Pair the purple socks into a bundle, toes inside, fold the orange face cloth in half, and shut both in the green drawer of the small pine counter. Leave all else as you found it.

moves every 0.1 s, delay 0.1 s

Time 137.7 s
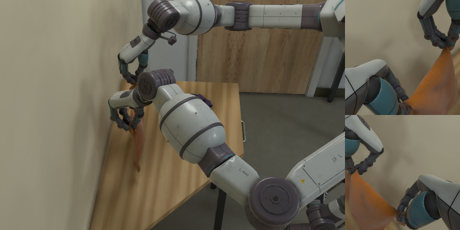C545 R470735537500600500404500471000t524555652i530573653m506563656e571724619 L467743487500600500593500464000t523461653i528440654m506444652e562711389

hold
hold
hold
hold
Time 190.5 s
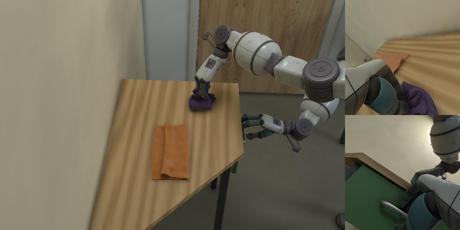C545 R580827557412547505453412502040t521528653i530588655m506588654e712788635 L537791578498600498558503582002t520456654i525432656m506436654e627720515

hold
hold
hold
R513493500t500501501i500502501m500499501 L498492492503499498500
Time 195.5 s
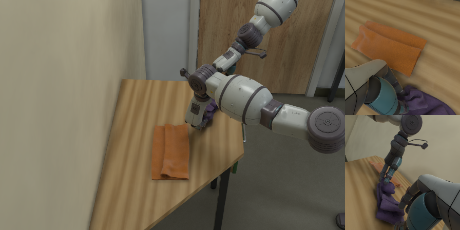C545 R549788584473594481422467446030t522533653i530583655m506583655e662687667 L533793543535577554542436564002t520457654i525433655m506437654e619724462

R489515488
R491511489
R492508488
R491502488
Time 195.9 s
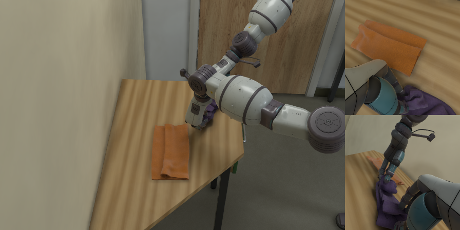C545 R544793578474595483420469449030t522533653i530583655m506584655e655691660 L534793543535576554542435564002t520457654i525433655m506437654e619724462

R491498488 L500499500
R491496488
R491494488
R492493489
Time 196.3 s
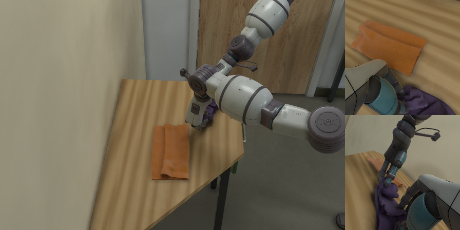C545 R540793573474595483420469448030t522533653i530583655m506584655e651691656 L534793543535576554542436564002t520457654i525433655m506437654e619724462

R492493488
R491493489
R491494489
R491495488
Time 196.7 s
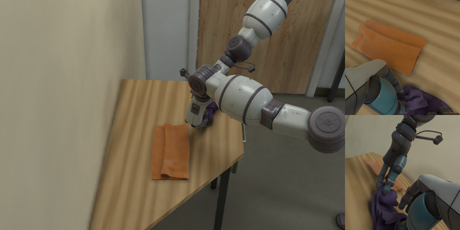C545 R536791568474595483420469449030t522533653i530583655m506584655e647689652 L534793543535576554542436564002t520457654i525433655m506437654e619724463

R492497488
R491497488
R491496489
R494489492
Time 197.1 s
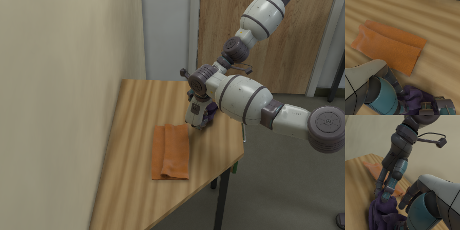C545 R532789563474595483420469449030t522533653i530583655m506584655e643688647 L534793543535576554542436564002t520457654i525433655m506437654e619724463

R499481497
R506475508501502499500
R514475519501503498500
R523477531501505497500
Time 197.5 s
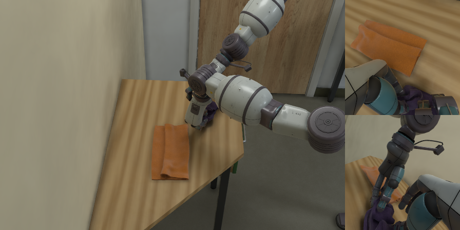C545 R532782562474595484419469449030t522533653i530583655m506584655e643681646 L533793543535576554542435564002t520457654i525433655m506437654e619724462

R529481539502507496500
R532483543503508495500
R530484540503507495500
R520490526502504496500
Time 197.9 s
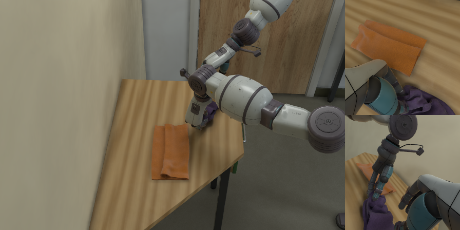C545 R541774575476596488415473455030t522533653i530583655m506584655e653669657 L534793543535576554542435564002t520457654i525433655m506437654e619724463

hold
hold
hold
hold
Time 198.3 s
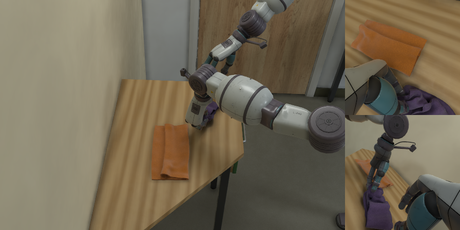C545 R548771584479597491412477459030t522533653i530583655m506583655e658664660 L534793543535576554542435564002t520457654i525433655m506437654e619724462

R501499500
R501498501 L501499501
R501498501 L501499501
hold
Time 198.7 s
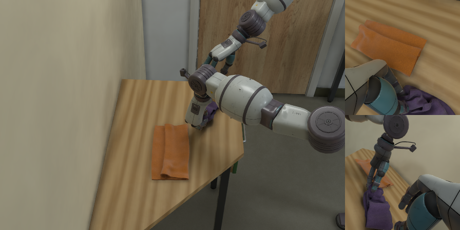C545 R548771584480597491412478459030t522533653i530583655m506583655e658663659 L534793543535576554542436564002t520457654i525433655m506437654e619724463

hold
R522505494499505502500t500499500i500501500m500501500
R544508488499509504500t500496500i500505500m500504500
R556509488499511505500t500495500m500505500
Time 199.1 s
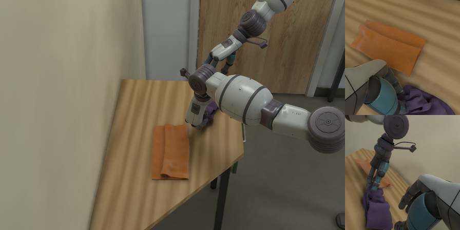C545 R551771583479597491411477461030t522533653i530583655m506584655e660666663 L534793543535576554542435564002t520457654i525433655m506437654e619724462

R554506487498511505500e528538525 L501496502499500501500
R553509485498511505500e522531517 L501488499493499504500e496488497
R552511483499510505500e516529512 L500479498487499508500e494480497
R550516482499510507500e509532506 L500474504484499510500e494477505
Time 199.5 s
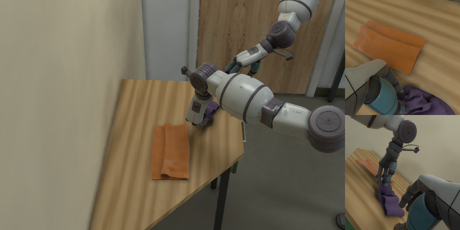C545 R573775578471595493408470476039t521528653i530588655m506589655e673684675 L534791544533579551543439566002t520457654i525433655m506437654e618723462

R547523482499510509500e500537499 L503478512484499510500e495480515
R540530480498509513500e492545491 L504481520484499510500
R534536478499508516500e486553484 L503486524483499510500
R531540477499508517500e482560476 L504491527483499509500
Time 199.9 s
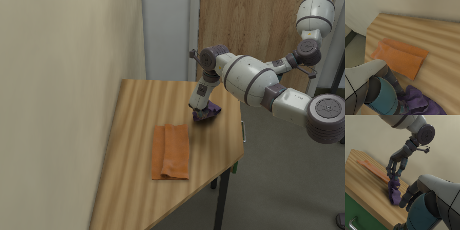C545 R591783570458591496410458490040t521528653i530588655m506589655e674698675 L534782546519593533549462578002t520457654i525433655m506436654e616714466

R530541477499508518500e481562471 L504495529483499509500
R528542477499507518500e483565465 L505502532484499509500
R524542478500507518500e486565461 L505508534485498509500
R512543483500506518500e493561463 L505513530487498508500
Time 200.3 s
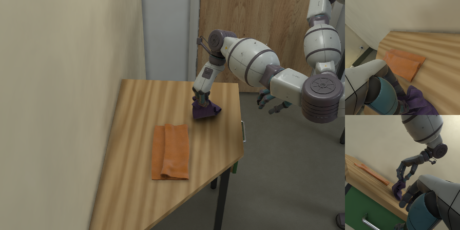C545 R602798561437578500422437500040t521528653i530588655m506589655e667723664 L535780557506599511551488585002t520457654i525433655m506436654e616710484

R499544488500504517500e504558469 L505516525489499506500
R486543494501502515500 L505519519492499504500
R477539498501501514500 L504518515495499503500
R471534500501500514500 L502512508497499502500
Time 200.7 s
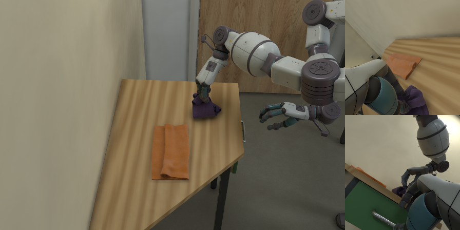C545 R602815556421561505439421504040t521528653i530588655m506589655e666746651 L537786567498600495550505587002t520456654i525433655m506436654e621712503

R470530501500499512500e493520474 L501505502
R471520501500500507500e491510480
R471511501e491503487
R472505501500500500500e492499493
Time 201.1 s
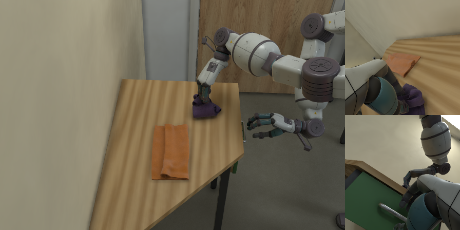C545 R590826556412547505453412503040t521528653i530588655m506589655e664754641 L537789569496600493549508587002t520456654i525433655m506436654e623714508

R474501502e493496495
R484499501
hold
hold
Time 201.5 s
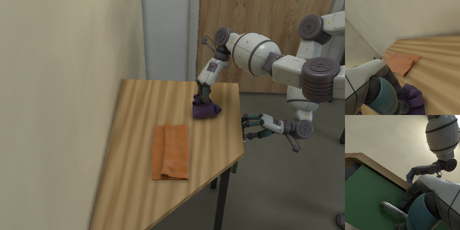C545 R580827557411546505454411503039t521528653i530587654m506588655e661753638 L537789569496600493549508587002t520456654i525433655m506436654e623714508

R499501500i500502500
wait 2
L499501500
Ri500502501 L498502500
L499502500
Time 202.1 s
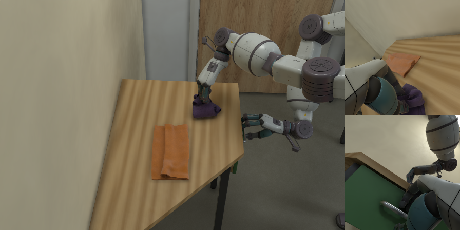C545 R580827557412546505454411503040t521528653i530587654m506588655e661754639 L537789568496600493549508587002t520456654i525433655m506436654e623714508

Ri500503501
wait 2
Ri501503501 L500501501t505471489i504520492m500506496
L500501502t503489495i504504497m500493499
Ri501504501 L501501503t501511499i503484499m500484500
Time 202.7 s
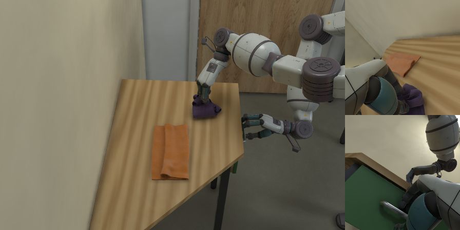C545 R580827557412546505454411503040t521528653i530587655m506589655e661754639 L537790568496600493549508587002t520456654i526432656m506435655e623714508

Ri500504500 L501501504t500519500i501478499m501480501
Ri500504500 L501501503t500522500i501478499m500483500
Ri500504500 L501501503t500512500i500488500m500488500
L501501503t500503500i500497500
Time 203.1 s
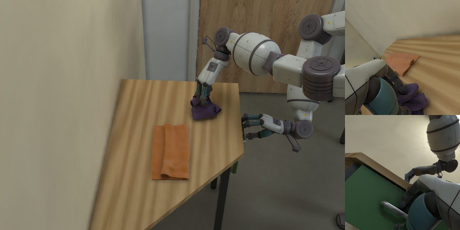C545 R580827557412546505454411503040t521528653i530588654m506589655e661754639 L538790570496600493549508587038t521472654i530412655m506415655e623714510

L501501503
Ri500504501 L501501503
L501501503
L501500503
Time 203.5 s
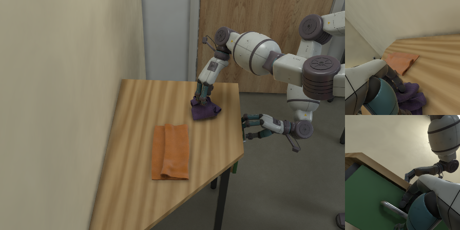C545 R580827557412546505454411503040t521528653i530588654m506589655e661754639 L538790571496600493549508587046t521475653i530409655m506409655e624715511

L501500503
Ri500505501 L501501503
L502501504
L504501510501502500500
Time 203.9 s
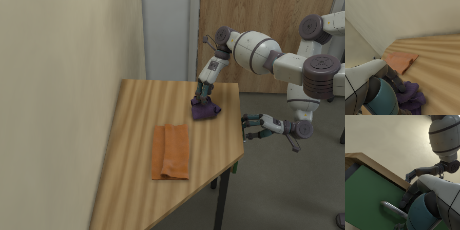C545 R580827557412546505454411503040t521528653i530588655m506589655e661754639 L539790572496600493549508587046t521475654i530409655m506409655e625715512

L506502517502503499500
L508502522502504499500
L508501523502505499500
L508497522502507499500
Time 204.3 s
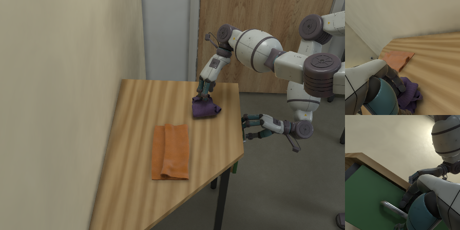C545 R580827557412546505454411503040t521528653i530588655m506589655e661754639 L541791579497600495552506585046t521475654i530409655m506409655e626715516

L507491519502510498500e496492496
Ri501505500 L503480510502514498500e487485479
L500472501503517498500e481482465
L498472493503518498500
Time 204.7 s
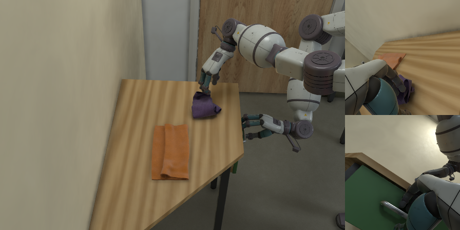C545 R580827557412546505454411503040t521528653i530588655m506589655e661754639 L544787587499600497564503577046t521475654i530409655m506409655e624712514

L498478490502519498500
Ri500505501 L498487490501519499500
L499493491501519499500
L499497491501519499500
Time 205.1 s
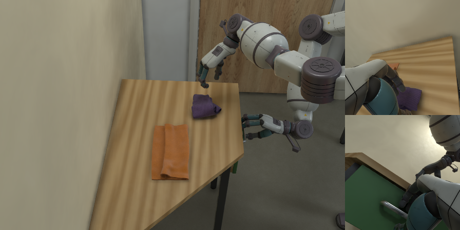C545 R580827557412547505454411503040t521528653i530589654m506589655e661754639 L543778583500600500582500557046t521475654i530409655m506409655e618707497

Ri500504501 L498498490500520500500e495507465
L498499489500519500500e497509465
L499502488501519500500e497505465
Ri500504501 L498501488501519500500
